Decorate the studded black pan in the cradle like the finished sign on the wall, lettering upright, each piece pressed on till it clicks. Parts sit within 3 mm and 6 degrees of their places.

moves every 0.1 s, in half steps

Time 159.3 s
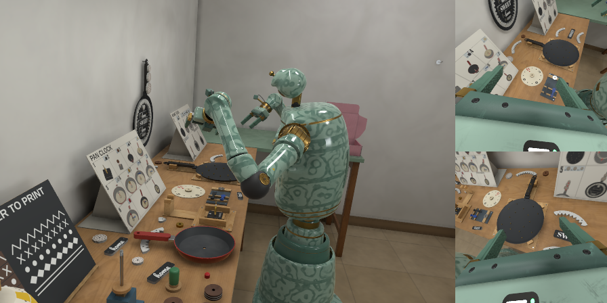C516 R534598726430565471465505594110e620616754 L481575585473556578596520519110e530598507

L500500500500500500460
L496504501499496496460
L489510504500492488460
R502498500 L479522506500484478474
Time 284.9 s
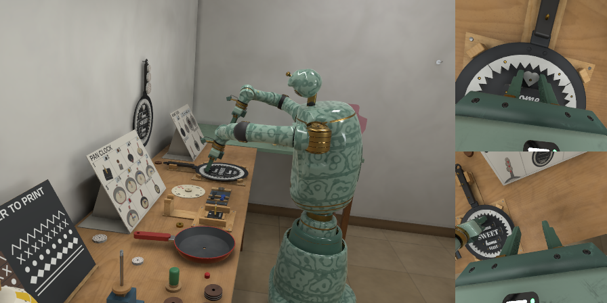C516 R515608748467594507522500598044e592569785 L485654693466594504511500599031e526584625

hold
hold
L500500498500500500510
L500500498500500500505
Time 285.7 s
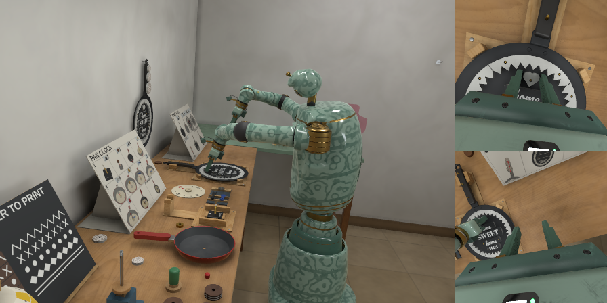C516 R515608748467594507522500598044e592569785 L485653693466594504511500599036e526584624

L500486500
L502488500
L502492500
hold
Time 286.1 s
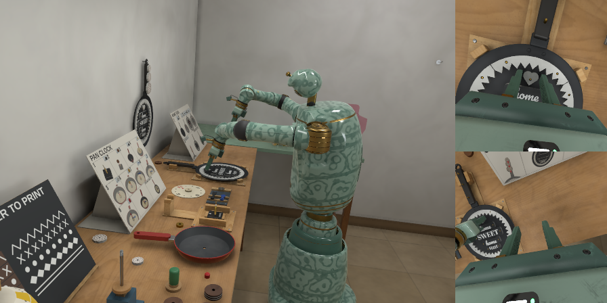C516 R515608748467594507522500598044e592569785 L485651693466594504511500599036e526582624

hold
hold
L500496498500500500464
L500494498
L500498500
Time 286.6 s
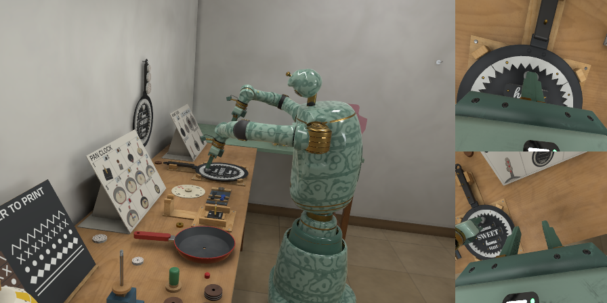C516 R515608748467594507522500598044e592569785 L485651693466594504511500599000e526582624

L500502500
L500506500
L500510500
hold
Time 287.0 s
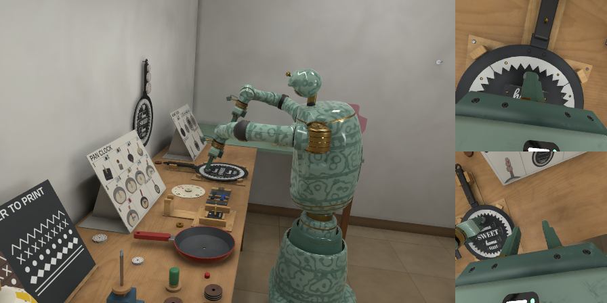C516 R515608748467594507522500598044e592569785 L485652693466594504511500599000e526583624

hold
hold
L500508500
L500512500
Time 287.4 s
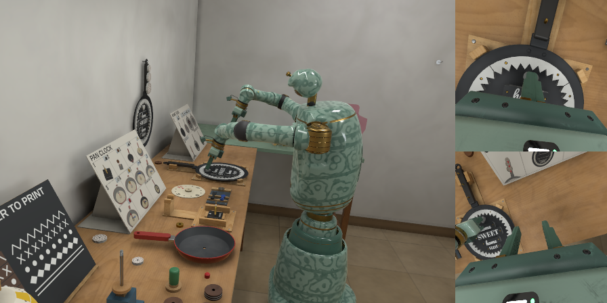C516 R515608748467594507522500598044e592569785 L485652693466594504511500599000e526583624

L498518498
L498522500
hold
hold
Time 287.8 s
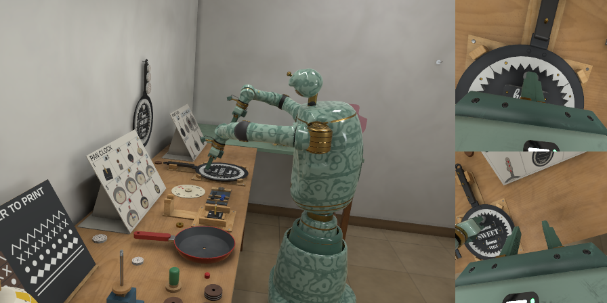C516 R516607747467594507522500598044e592569784 L485652693466594504511500599000e526583625

L500512500
L502504498
hold
L502502500
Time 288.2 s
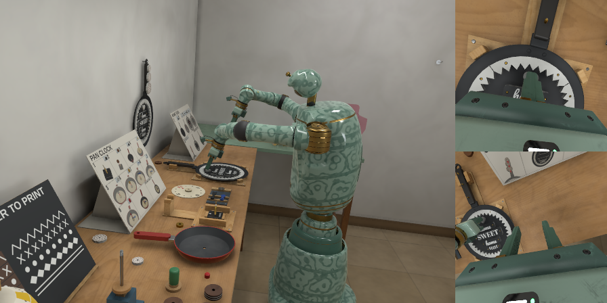C516 R515608748467594507522500598044e592569785 L485652693466594504511500599000e526583624

hold
hold
L502490500500500500540
L502476498500500500540
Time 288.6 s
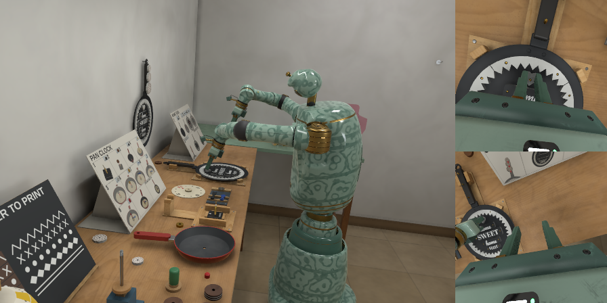C516 R515608748467594507522500598044e592569785 L485651693466594504511500599030e526582624

L499454490500500500529
L496440476
L493450454
L491468435
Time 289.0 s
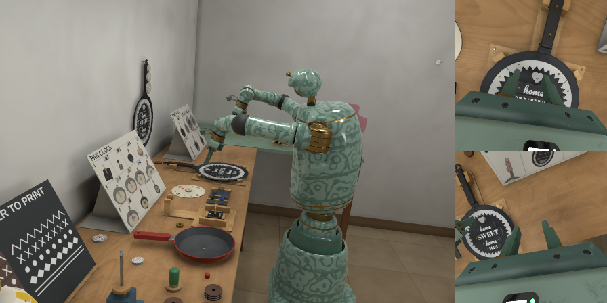C516 R515608748467594507522500598044e592569784 L484641686466594504511500599044e523575617

L491486431
L491496437
L495500454
L497500472
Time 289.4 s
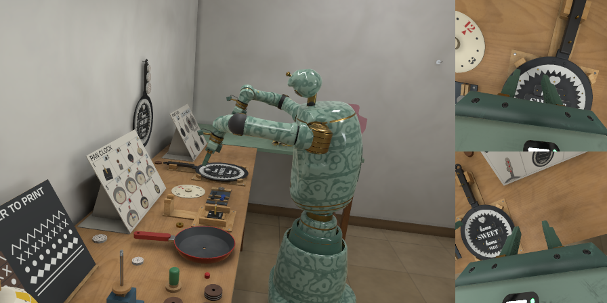C516 R515608748467594507522500598044e592569785 L482640674466594504511500599044e519572604

L499500488
hold
hold
B501501500
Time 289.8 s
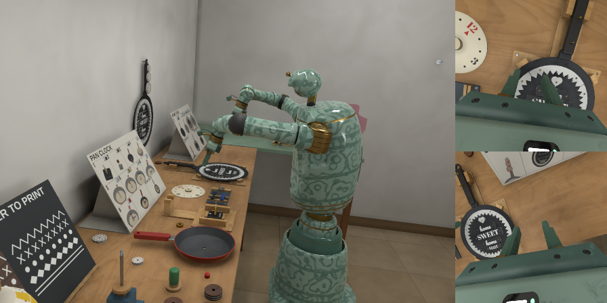C516 R515608748467594507522500598044e592569785 L482640673466594504511500599044e519571603

B504505500
B508511500
L500500496 B512516500
B515520501
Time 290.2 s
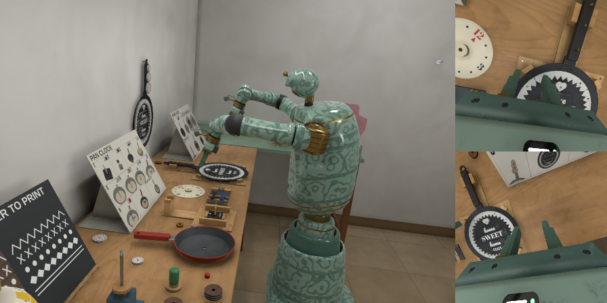C516 R510608743467594507522500598044e588569781 L477640668466594504511500599044e515571599

B517524501
B519526501
B521528501
B521528501
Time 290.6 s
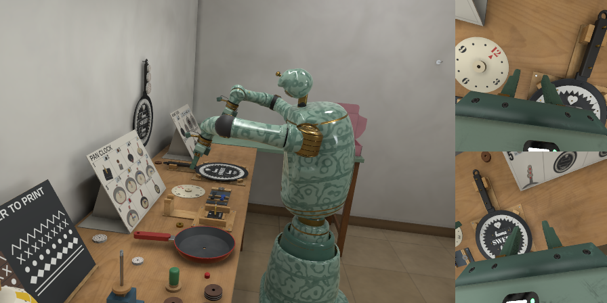C516 R500608732467594507522500598044e578569771 L467640657466594504511500599044e506571589

B520527500
B519525500
B516522501
B513518501
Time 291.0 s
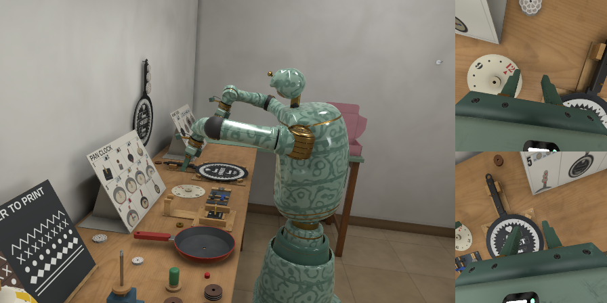C516 R490608722467594507522500598044e568569761 L458640647466594504511500599044e496571579

B510513500
B506508500
hold
hold
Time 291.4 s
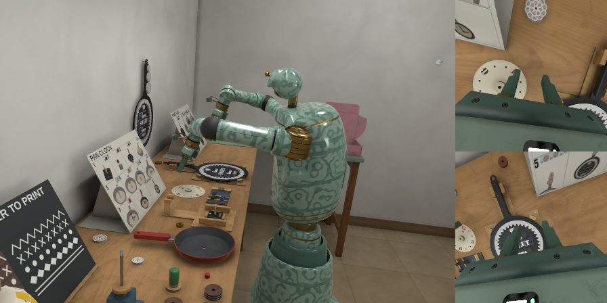C516 R488608720467594507522500598044e565569757 L455640645466594504511500599044e493571575

hold
hold
hold
hold
hold
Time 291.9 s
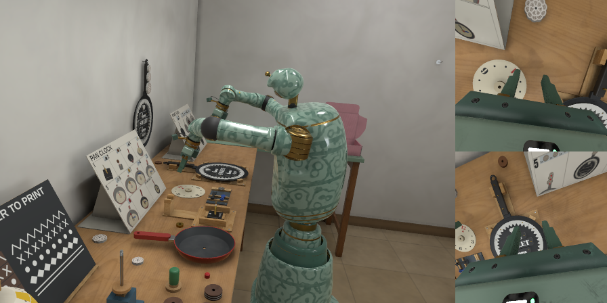C516 R488608720467594507522500598044e565569757 L456640645466594504511500599044e493571575

L498498484500502500506
L497498464
L492498438500504500500
L486498415500506500500
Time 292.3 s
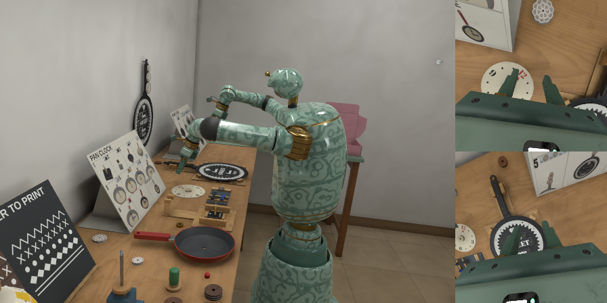C516 R488608720467594507522500598044e565569757 L454639637466594504513500599050e492571567

L482498401500508500500
L480498397500508500500
L478496396500506500500
L478496396500506500500
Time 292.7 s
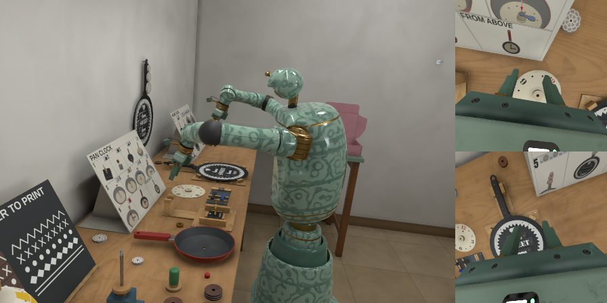C516 R488608720467594507522500598044e565569757 L450639615466594507518500598050e494570546

L478496398500508500500
L476498398500508498500
L476496398498508498500
L478496398498508500500
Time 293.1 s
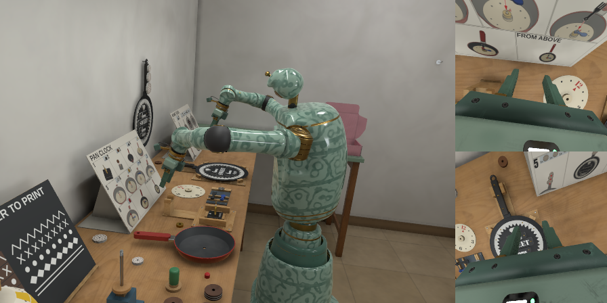C516 R488608720467594507522500598044e565569757 L445638592467594508524500597050e500570528

L478496398500506500500
L478496396500506500500
L480496397500508500500e539498446
L482496395500508500500
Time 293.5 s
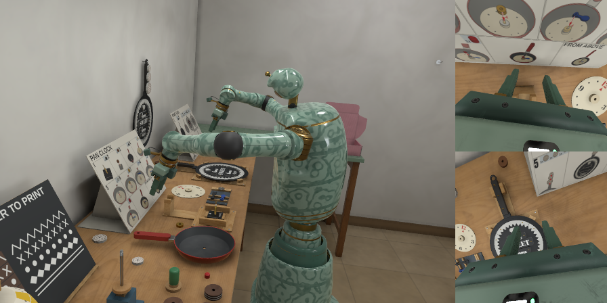C516 R488608720467594507522500598044e565569757 L440638572467594510529500596050e508571514

L488496395500508500500
L496498394500506500500
L502500395498506500500
L504502397498508500500
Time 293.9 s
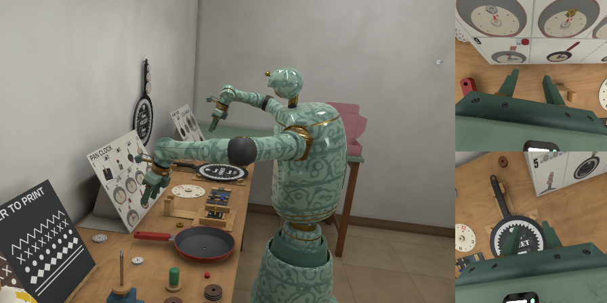C516 R488608720467594507522500598044e565569757 L438638546468594512535500594050e518572504

L508502397500508500500
L512502394500506500500
L512502394500506500500
L512502396500508500500
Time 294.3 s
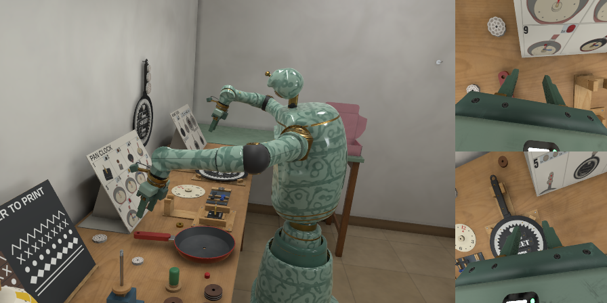C516 R488608720467594507522500598044e565569757 L440638523469594514540500592050e527574497

L512502394500508500500
L512504394498506500500
L512510396498506500500
L508516401500508500500
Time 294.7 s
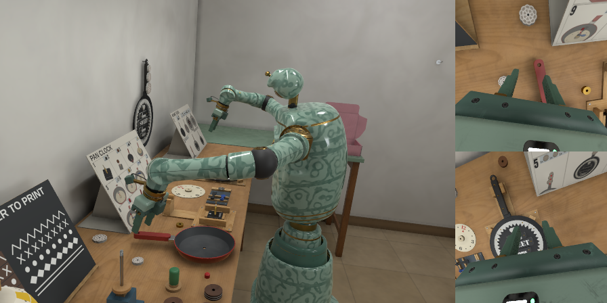C516 R488608720467594507522500598044e565569757 L443640499469594516545500589050e531576494

L506528415500506500500e489508507
L504538433500506502500e481512510
L502536462
L502526484498502500500
